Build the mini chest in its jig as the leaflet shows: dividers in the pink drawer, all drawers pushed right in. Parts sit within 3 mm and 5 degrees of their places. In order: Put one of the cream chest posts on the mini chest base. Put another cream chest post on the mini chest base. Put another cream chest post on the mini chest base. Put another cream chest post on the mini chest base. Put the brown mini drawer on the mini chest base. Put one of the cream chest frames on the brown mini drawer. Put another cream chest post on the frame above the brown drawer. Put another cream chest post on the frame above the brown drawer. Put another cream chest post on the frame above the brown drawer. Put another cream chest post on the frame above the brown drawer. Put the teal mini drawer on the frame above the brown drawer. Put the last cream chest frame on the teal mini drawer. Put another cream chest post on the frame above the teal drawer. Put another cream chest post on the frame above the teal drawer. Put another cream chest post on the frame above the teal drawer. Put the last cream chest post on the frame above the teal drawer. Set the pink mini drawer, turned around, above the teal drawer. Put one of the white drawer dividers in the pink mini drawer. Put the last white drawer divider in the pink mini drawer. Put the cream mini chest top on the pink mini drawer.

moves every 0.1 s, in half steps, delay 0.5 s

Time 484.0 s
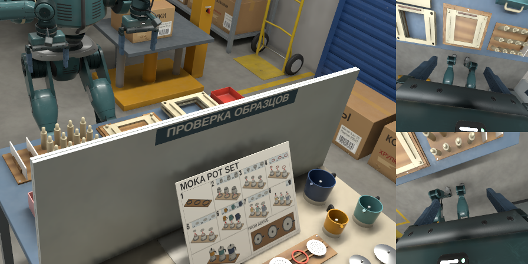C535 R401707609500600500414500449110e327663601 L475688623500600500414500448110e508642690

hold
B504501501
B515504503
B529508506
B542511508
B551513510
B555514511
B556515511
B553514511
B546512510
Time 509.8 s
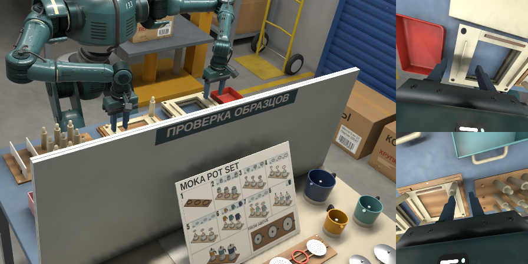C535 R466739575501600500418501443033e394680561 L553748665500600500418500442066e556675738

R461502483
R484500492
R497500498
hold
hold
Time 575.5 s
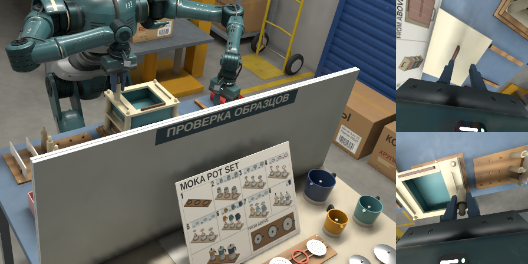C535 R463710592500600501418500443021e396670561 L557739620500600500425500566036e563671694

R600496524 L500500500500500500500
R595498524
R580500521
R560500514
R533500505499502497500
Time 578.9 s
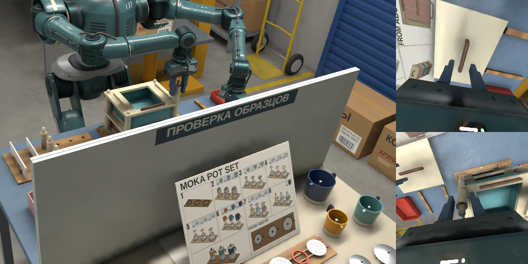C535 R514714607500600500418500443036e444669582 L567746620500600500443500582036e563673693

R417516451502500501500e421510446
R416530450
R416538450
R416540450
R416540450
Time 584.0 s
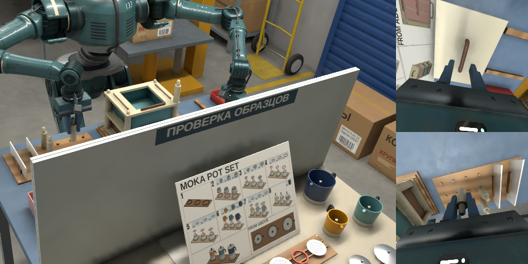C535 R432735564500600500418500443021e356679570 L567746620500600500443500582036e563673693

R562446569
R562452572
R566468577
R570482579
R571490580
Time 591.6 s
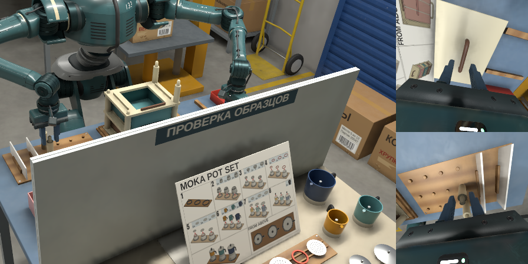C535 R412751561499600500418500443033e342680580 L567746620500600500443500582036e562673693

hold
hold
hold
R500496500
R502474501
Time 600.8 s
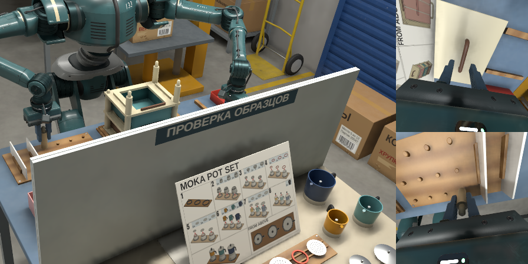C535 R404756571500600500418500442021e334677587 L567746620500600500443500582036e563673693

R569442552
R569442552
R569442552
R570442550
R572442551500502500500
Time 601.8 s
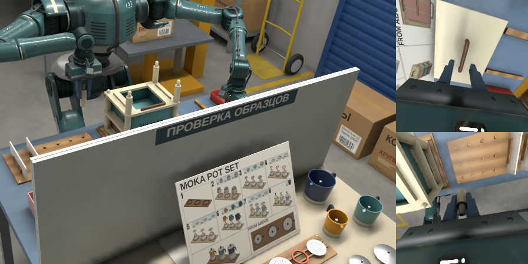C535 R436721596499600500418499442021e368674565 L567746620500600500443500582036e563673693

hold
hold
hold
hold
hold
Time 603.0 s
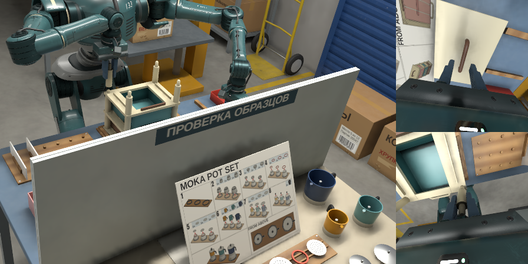C535 R454708609500600500418500443021e397665562 L567746620500600500443500582036e563673693

R500514500
hold
hold
R500502500500500500515
hold
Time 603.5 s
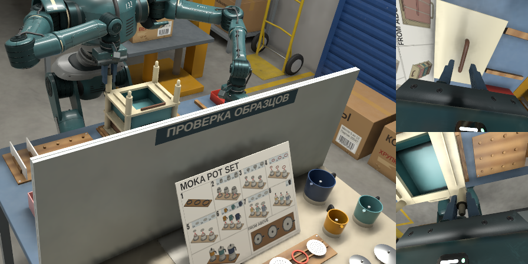C535 R453713609501600500418500443021e396668561 L567746620500600500443500582036e563673693

hold
hold
hold
hold
R500486500
R500462500
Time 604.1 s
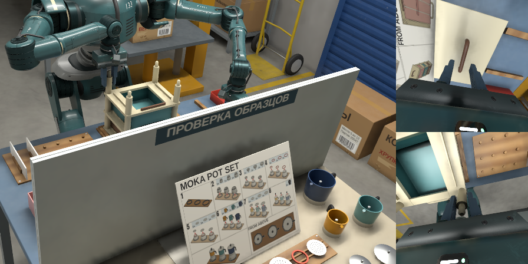C535 R453715609501600500418500443030e396669561 L567746620500600500443500582036e563673693

R502442497500502500482
R501432491500504500500
R500444483500514500500
R500472471500526500500
R502494462500534500500
R502506458500538500500
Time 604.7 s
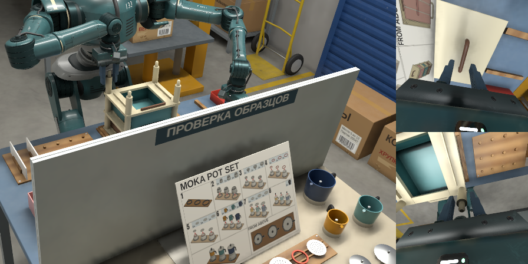C535 R453711609501600500418500443036e396667561 L567746620500600500443500582036e563673693

R501512460500538500500
R501516460500538500500e476504500
R501518460500538500500e477502501
R501518460500538500500
R501520460500536500500
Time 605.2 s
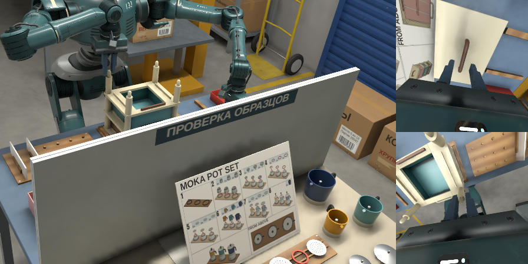C535 R454700603501600500409501458018e393662562 L567746620500600500443500582036e563673693

R501520460500536500500
R501520460498536499500
R502520458498538499500
R502520458500538500500
R501520460500538500500
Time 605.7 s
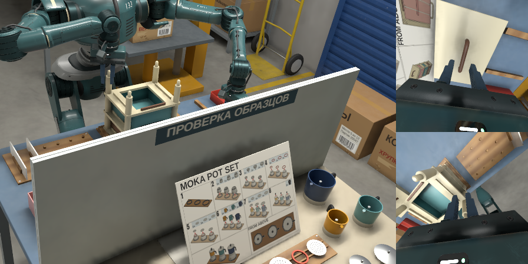C535 R454704591501600500400501494018e386664562 L567746620500600500443500582036e562673693

R501520460500538500500
R501520460500536500500
R502520458500536500500
R502520458500538500500
R500520457498538499500
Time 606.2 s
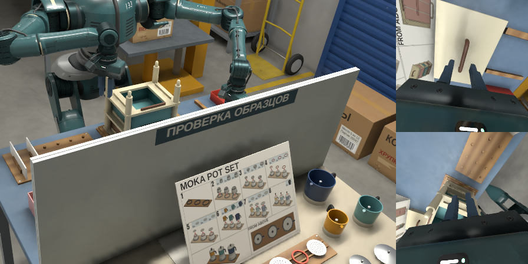C535 R455710580501600500404501529018e383667562 L567746620500600500443500582036e562673693

R501520460498536499500
R501520460500536500500
R501520460500538500500
R501520460500538500500e500500500
R502520458500536500500
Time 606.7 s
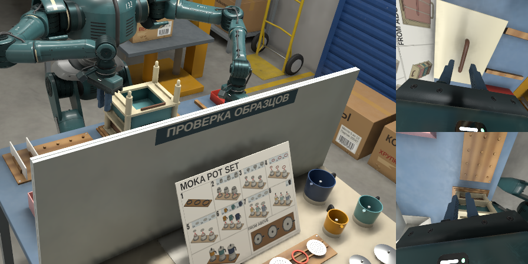C535 R455716568500600500421500561018e381670562 L567746620500600500443500582036e562673693

R502520458498536499500
R501522460498538499500
R501520460500538500500
R502520458500536500500
R502520458500536500500
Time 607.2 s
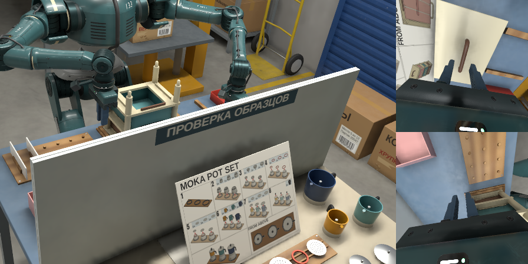C535 R455721557500600500448500585018e381672562 L567746620500600500443500582036e562673693

R501520460500538500500
R501520460500538500500
R502520458498536499500
R502520458497536501500
R501520460500538500500
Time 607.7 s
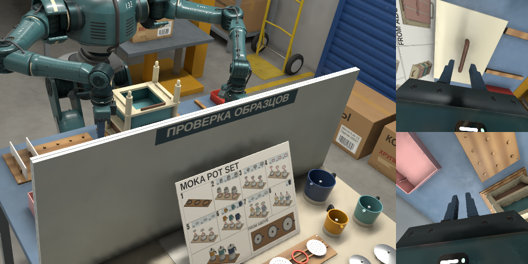C535 R456727545500600500480500598018e382674562 L567746620500600500443500582036e562673693

R501520460500538500500
R500520457500538500500
R502520458500538500500
R501520460498536499500
R501520460498536499500
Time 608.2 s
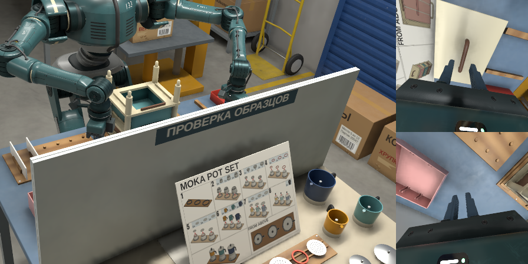C535 R456732535500600500513500599018e386676561 L567746620500600500443500582036e563673693

R502520458500538500500
R502520458500538500500
R502520458499536502500
R502518462497532501500
R501514470498526499500
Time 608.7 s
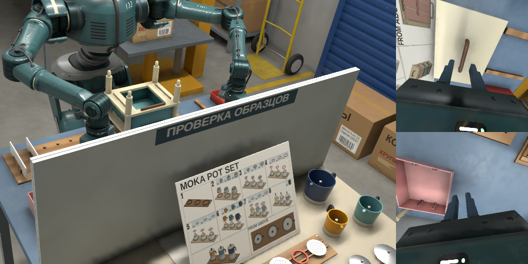C535 R456738523500600500550500587018e392679561 L567746620500600500443500582036e563673693

R499508480500518500500
hold
R501500498
hold
R500500500
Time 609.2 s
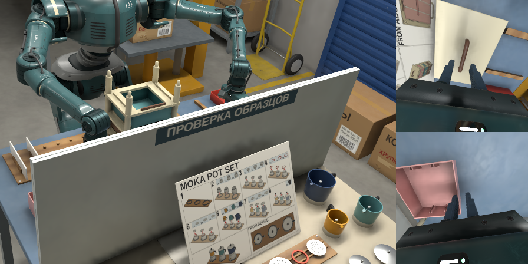C535 R457743512500600500575500567018e402682562 L567746620500600500443500582036e563673693

hold
hold
R496516499498502499500
R490534500
R491550499500502500500
R496554499
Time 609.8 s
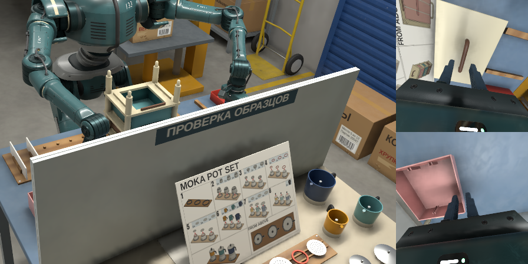C535 R457745509500600500581500558018e405682563 L567746620500600500443500582036e563673693

R500546500
R500532500
R500516500
hold
R500500500
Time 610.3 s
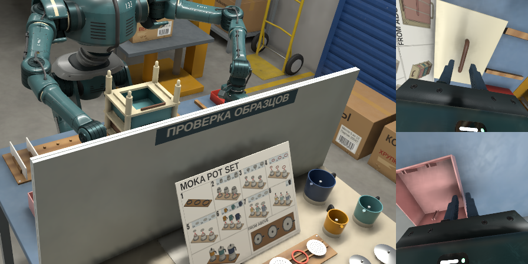C535 R455751509500600500582500557018e404685563 L567746620500600500443500582036e563673693

R500500500500500500482
hold
hold
hold
R500496500
R501478506500498500500
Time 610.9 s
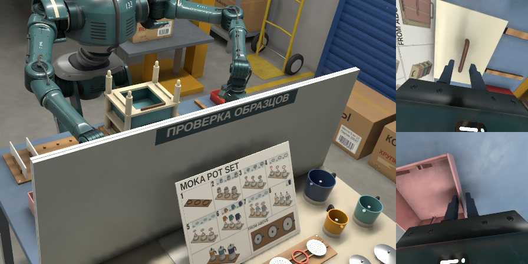C535 R455759509500600500582500557018e406689564 L567746620500600500443500582036e563673693

R502458511500494500500
R504450519500480500500
R506454526500468500500
R507456532499464502500
R507456536499462502500
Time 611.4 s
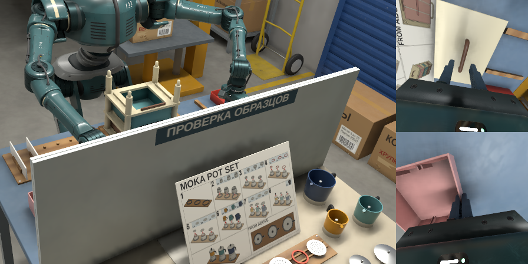C535 R455758509500600500582500557003e406689564 L567746620500600500443500582036e563673693

R508454537500462500500
R508456537502464501500
R508456537502464501500
R508456537500462500500
R508456534500462500500
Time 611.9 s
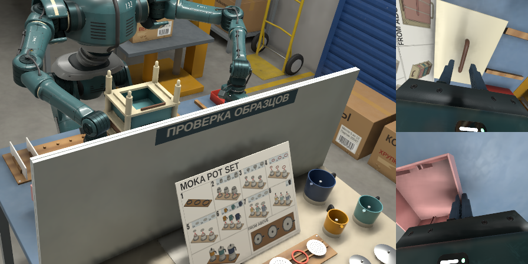C535 R457746516500600499566501575003e399683562 L567746620500600500443500582036e563673693

R508458537500462500500e491474499 Le499500502
R508456537500464500500
R507456536499464502500
R510456536499462502500
R510456536500462500500
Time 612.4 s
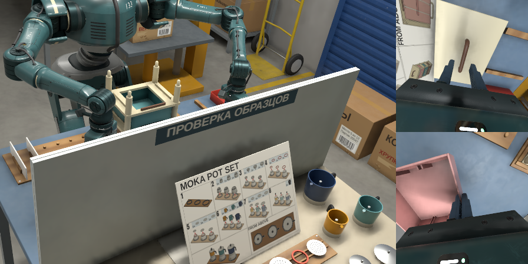C535 R459734526501600499534500594003e393678561 L567746620500600500443500582036e563673693

R510456536500462500500
R507456536500464500500
R508458537500464500500
R510456536500462500500
R510456536500462500500
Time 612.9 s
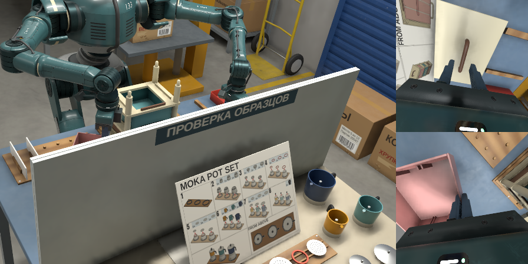C535 R461722536500600499499501600003e391672561 L567746620500600500443500582036e562673693

R510456536499464502500
R508458537499464502500
R510456536500462500500
R508456534500462500500
R508458537500464500500
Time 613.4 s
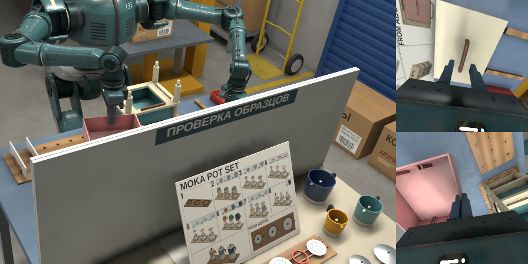C535 R464710546501600500463501593003e391667561 L567746620500600500443500582036e562673693

R509462540500464500500e508466506
R509470540500462500500e507462507
R508478537500462500500e507478505
R508488534500464500500e511492502
R507490532500464500500e508490503
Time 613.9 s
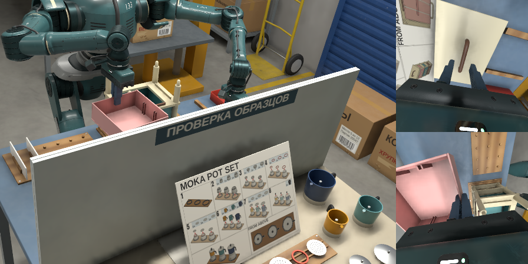C535 R466699555500600500436500577003e393662562 L567746620500600500443500582036e562673693

R509494533500462500500e505478506
R510496536500462500500e505480506
R508496537500464500500
R508496534501464498500
R508496534501464498500
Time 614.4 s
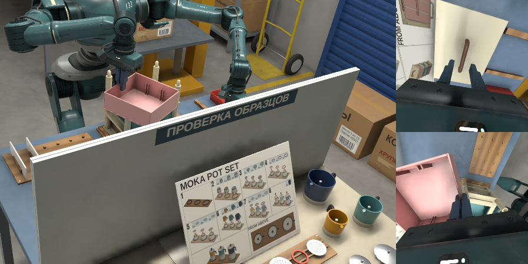C535 R468692566500600500411500546003e396656563 L567746620500600500443500582036e563673693

R508496537500464500500
R508498537500462500500
R510498536500462500500
R510496536500464500500
R508496537501464498500
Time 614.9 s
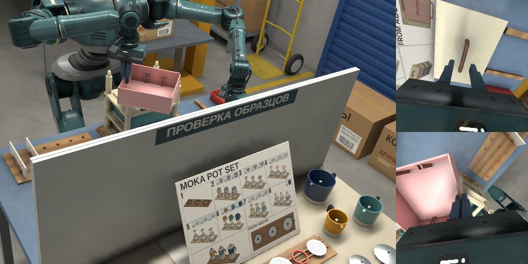C535 R471691576500600500401500512003e398653564 L567746620500600500443500582036e562673693

R508496537501462498500
R508496534500462500500
R508496534500464500500e518492505
R509498530501470498500e512480508
R505498521501478498500e503474509
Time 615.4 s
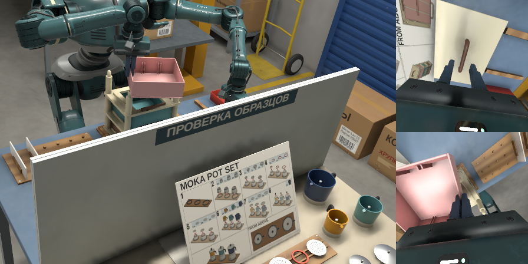C535 R473690586500600499403500476003e403653565 L567746620500600500443500582036e562673693

R502498511500488500500
hold
hold
hold
hold
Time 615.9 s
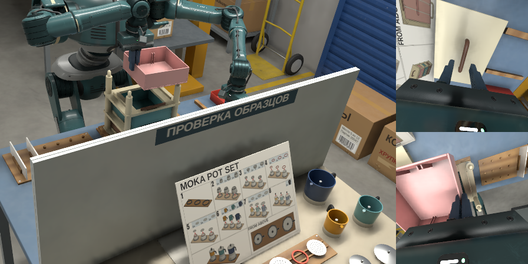C535 R475689595500600500416500446003e408651566 L567746620500600500442500582036e562673693

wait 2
R480502508
R458502515503500499500
R453500516
R459502513
R474506509
R488510504
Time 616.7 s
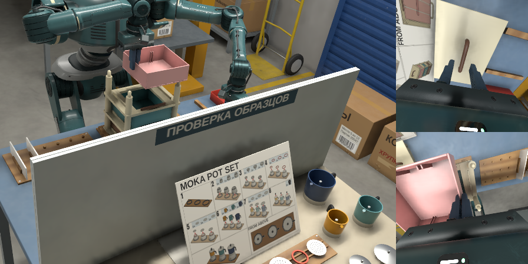C535 R475689596500600499418500443003e408649567 L567746620500600500443500582036e562673693

R496524502
R500540500
R500552500500498500500
R500556500499498502500e503520495
R499556502498500503500e507514497
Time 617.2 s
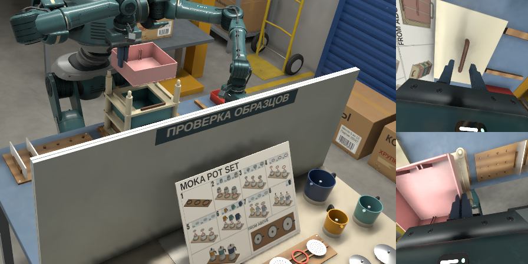C535 R465690600500600500418500443003e400650565 L567746620500600500443500582036e562673693

R501552503498500503500e509518497
R500542500
R500528500
R504514501
R507506500
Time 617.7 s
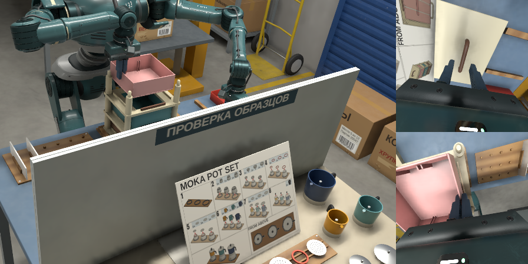C535 R465702600499600500418499443003e400655564 L567746620500600500443500582036e562673693

R506506499
R504510498501500498500
R501512496503500495500
R497512493505500493500
R498508496
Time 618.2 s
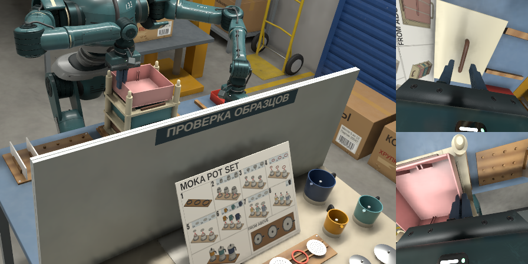C535 R465712600497600498418497443003e402659563 L567746620500600500443500582036e562673693

R500506500
hold
hold
hold
R500502500500500500514
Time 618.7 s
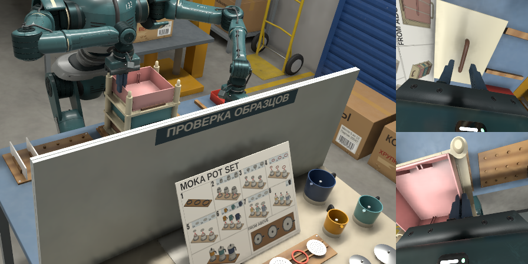C535 R465715599500600500418500443003e400661563 L567746620500600500443500582036e562673693

hold
hold
hold
R500486500
R498462499
R492446494500500500509
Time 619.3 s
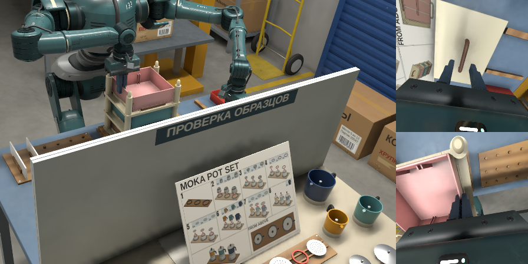C535 R465715599500600500418500443008e400662562 L567746620500600500443500582036e562673693

R480442484
R458462469
R436500456
R424532448e404528502
R424548448e404530510
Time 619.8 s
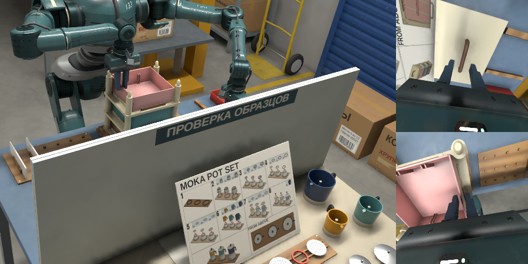C535 R465710599500600500418501443017e399660563 L567746620500600500443500582036e562673693

R427554450
R429556452
R427556450500502500500
R428556449
R430556450
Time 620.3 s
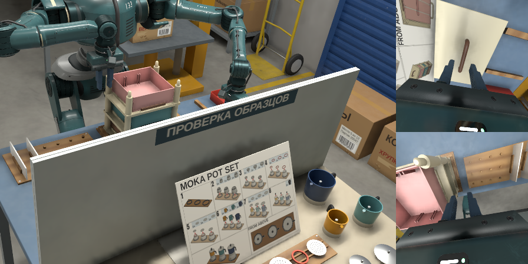C535 R450708588501600500418501443026e382661563 L567746620500600500443500582036e562673693

R429554452
R427554450
R427556450
R428556449
R430556450
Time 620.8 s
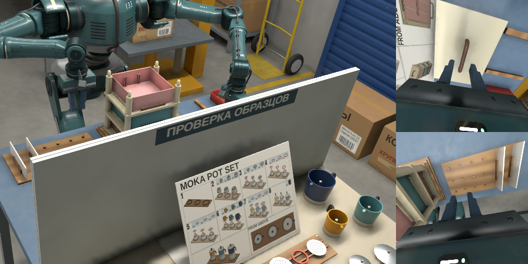C535 R430724574501600501417501444026e357671569 L567746620500600500443500582036e563673693

R436550456
R449538465
R467524477
R488510489
hold
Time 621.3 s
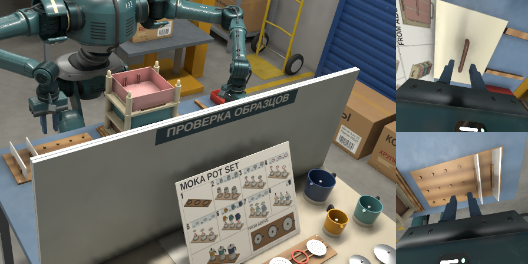C535 R410740560500600501417501444026e340675581 L567746620500600500443500582036e562673693

hold
hold
R500500500
hold
R500500500500502500500
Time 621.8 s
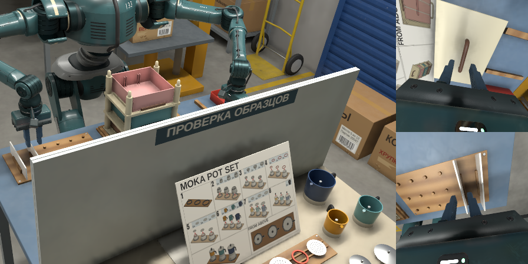C535 R401747553500600500417500444026e335676586 L567746620500600500443500582036e563673693

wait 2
R499516502500498500500
R499534502
R499546502
R499550502
R500542500
R500530500
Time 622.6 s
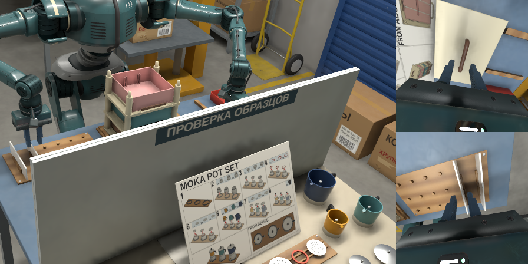C535 R401747553500600500417500444026e335676586 L567746620500600500443500582036e562673693

R500516500
hold
R500500500
R500500500500500500474
hold
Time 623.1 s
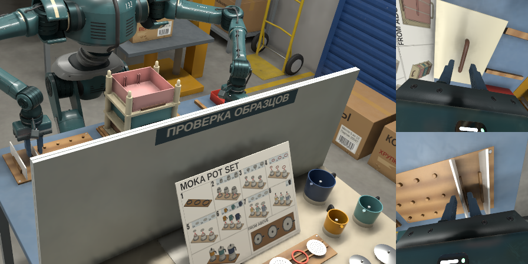C535 R401758553500600500418500443026e337678584 L567746620500600500443500582036e562673693

hold
hold
hold
hold
R500496500
R502476501
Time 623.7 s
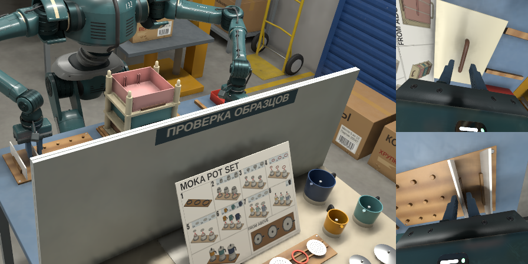C535 R400760553500600500417500444021e338678583 L567746620500600500443500582036e562673693

R505450503
R521432515500502500500
R538424526500504500500
R553424536500504500500e518486481 Le498500499
R561428542500504500500e529486469
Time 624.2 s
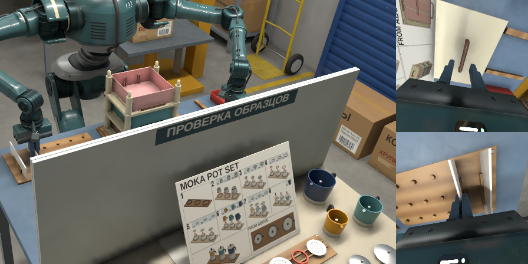C535 R400760553500600500417500443003e338678584 L567746620500600500443500582036e562673693

R564432544500504500500e536488464
R564432544502506501500e544488464
R564430544502506501500e551480460
R566432542500506500500
R566432542500506500500
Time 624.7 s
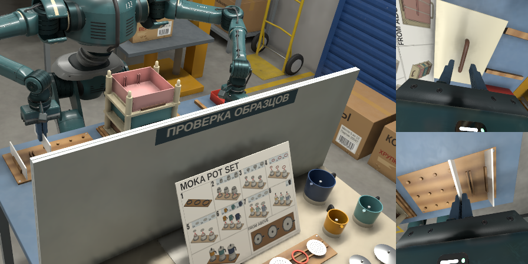C535 R406744557500600500416500445003e338676583 L567746620500600500443500582036e563673693

R564432544500504500500
R564432544500504500500
R564432544500506500500
R566432542501506498500e578452481
R566432542501506498500
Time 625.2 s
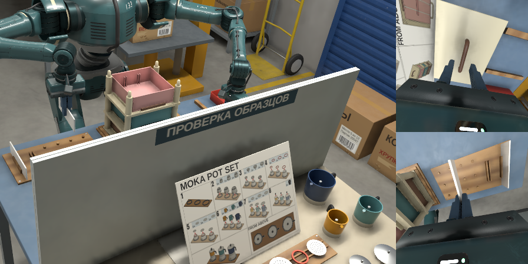C535 R424725569500600500414500449003e351671573 L567746620500600500443500582036e563673693

R569436545500506500500
R571444548500504500500
R576462552500506500500
R583482556501508498500e597468510
R587502557501506498500e598476516
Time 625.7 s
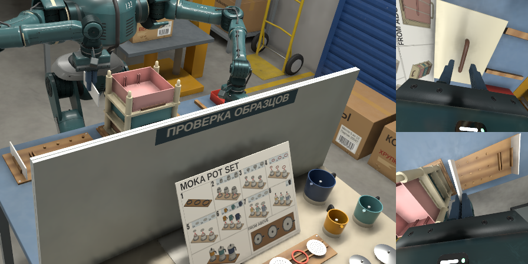C535 R444704583500600499411500454003e372661565 L567746620500600500443500582036e563673693

R585512556500506500500e597484520
R585518556501508498500e596492527
R582522554501506498500e589498529
R564526541499504497500
R541526528499504497500
